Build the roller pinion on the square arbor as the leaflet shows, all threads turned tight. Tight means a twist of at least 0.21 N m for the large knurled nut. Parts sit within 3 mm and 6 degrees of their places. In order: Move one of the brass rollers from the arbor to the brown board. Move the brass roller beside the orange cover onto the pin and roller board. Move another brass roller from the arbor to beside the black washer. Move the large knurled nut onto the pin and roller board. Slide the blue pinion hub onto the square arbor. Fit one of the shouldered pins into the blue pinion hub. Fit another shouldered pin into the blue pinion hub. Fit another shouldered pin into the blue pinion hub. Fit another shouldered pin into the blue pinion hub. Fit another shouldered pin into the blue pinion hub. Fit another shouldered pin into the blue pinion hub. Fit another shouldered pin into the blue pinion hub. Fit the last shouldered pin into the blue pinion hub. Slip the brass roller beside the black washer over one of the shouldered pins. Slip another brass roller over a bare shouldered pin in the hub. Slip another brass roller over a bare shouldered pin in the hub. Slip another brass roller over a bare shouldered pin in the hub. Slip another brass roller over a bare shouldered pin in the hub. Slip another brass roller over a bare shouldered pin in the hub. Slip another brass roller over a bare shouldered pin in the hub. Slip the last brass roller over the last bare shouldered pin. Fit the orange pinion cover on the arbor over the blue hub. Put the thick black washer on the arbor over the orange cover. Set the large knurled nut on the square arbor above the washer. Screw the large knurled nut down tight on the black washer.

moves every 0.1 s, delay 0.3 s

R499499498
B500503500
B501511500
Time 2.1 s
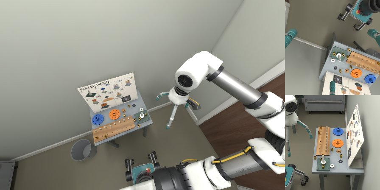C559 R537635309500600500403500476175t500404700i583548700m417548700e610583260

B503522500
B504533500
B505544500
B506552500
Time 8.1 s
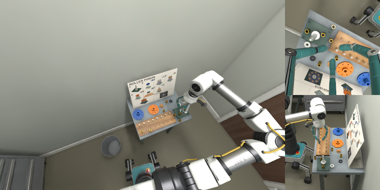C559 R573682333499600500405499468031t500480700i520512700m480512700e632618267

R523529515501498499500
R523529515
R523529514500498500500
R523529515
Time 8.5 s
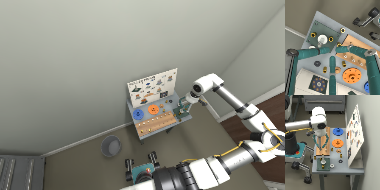C559 R581692339500600500406500466020t500483699i514508699m486508699e635624267

R522529514
R522530513
R518528511501499499500
R513525508
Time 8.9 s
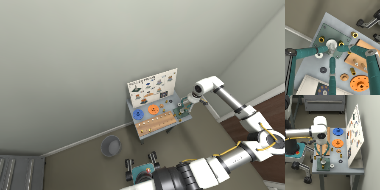C559 R588702344500600500407499464025t500481700i516509700m484509700e636629268

R507517504
R503509501
hold
hold
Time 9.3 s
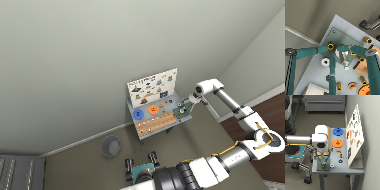C559 R594711348500600500407500463025t500481700i516509700m483509700e636631269

hold
hold
hold
hold
R498497498
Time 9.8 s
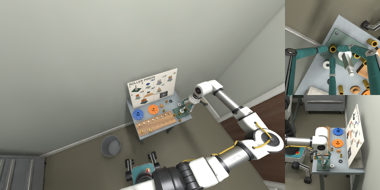C559 R595713348500600500407500463025t500481700i516509700m483509700e636632269

hold
R498497498
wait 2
R499505498
R499512498e501508502
R499518498e502512502
R500518499500500501500e502510501
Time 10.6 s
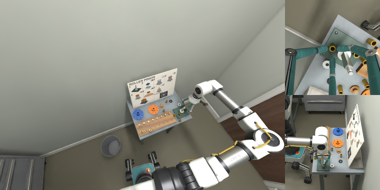C559 R594712348500600500407500463025t500481700i516509700m483509700e636631269

R500513499e501506501
Re500502501
hold
hold
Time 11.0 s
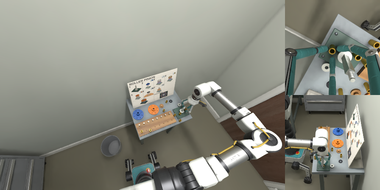C559 R594718348500600500407500463025t500481700i516509700m483509700e636634269

hold
Rt500503500i497499500m503499500
Rt500505500i496497500m505497500
Rt500505500i496497500
Rt500505500i496497500m505497500
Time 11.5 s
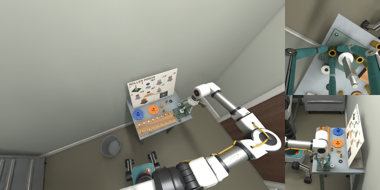C559 R594719348500600500407500463025t500481700i516509700m484509700e636634269

Rt500505500i495498500m505497500
Rt500501499i498499499m502499499
Rt500505498i493496497m507496497
Rt500509496i488493494m512493494
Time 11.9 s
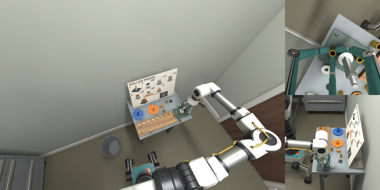C559 R594719348500600500407500463014t500486700i512507700m489506700e636634269

R499497498t500512496i485492494m514492494
R499488498t500511496
R499476499500499500500
R499459499500497500500i486490494m514494495
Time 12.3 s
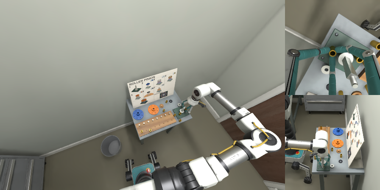C559 R594719348500600500407500463012t500488699i511507699m490505699e636634269

R499446499500495499500t500509497i487490494e498488498
R498436498500494499500e496482498
R495433496500493500500
R483440489500492500500
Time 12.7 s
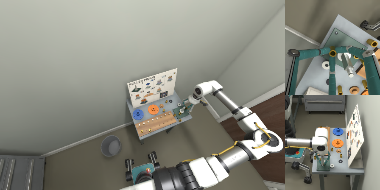C559 R594709348500600500408500461012t500488699i511506699m490506699e636631268

R470454482500492500500
R457481474499491499500
R450504471499491499500
R446522469499491500500
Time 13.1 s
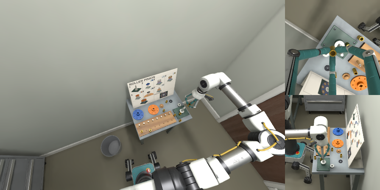C559 R590690345500600501411500453012t500488699i511506699m490506699e634624267

R446531469500491501500
R447535469500492501500e495500512
R449538470500492501500
R455542474500493501500
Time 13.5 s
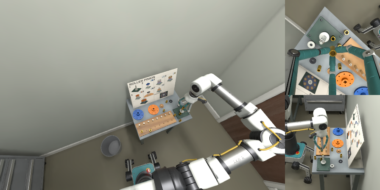C559 R574694336501600500417501445012t500488699i511506699m490506699e632620269

R463545478500494501500
R476541485500496501500
R486534491500497501500i486491494m514495494
R494521496
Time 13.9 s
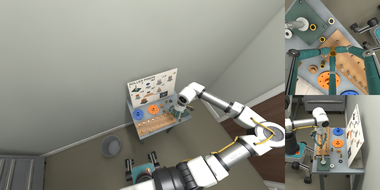C559 R560708328501600500421501438012t500488699i511506699m490506699e628618275

hold
hold
hold
hold
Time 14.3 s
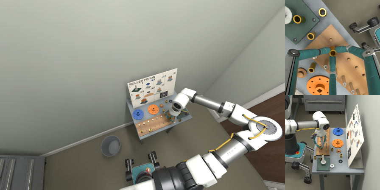C559 R556717326500600500423500436012t500488699i512506699m491506699e627618278

R500500499
R500502499
R500505499
R499506499
hold
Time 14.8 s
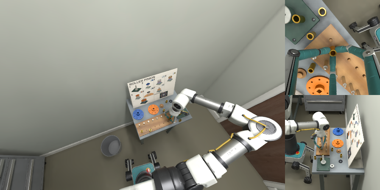C559 R556717326500600500423500436012t500488699i512506699m491506699e627619278

Ri484492494m513494496
R499498499
hold
hold
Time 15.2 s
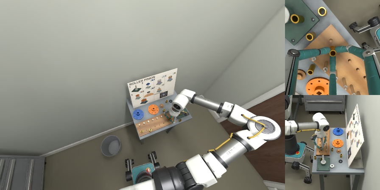C559 R556719326500600500423500436012t500488699i512506699m491506698e627619279

R499499498
hold
hold
Rt500506498i490494496m509496496
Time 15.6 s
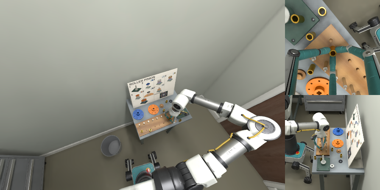C559 R556719326500600500423500436012t500488699i512507699m490506699e627619279

R499498499t500501499i498499499m502499499
Rt500499500i501500500m499500500
R499496499t500499500i501501500m499501500
R500489499500497500500t500498500i501501500m499501500
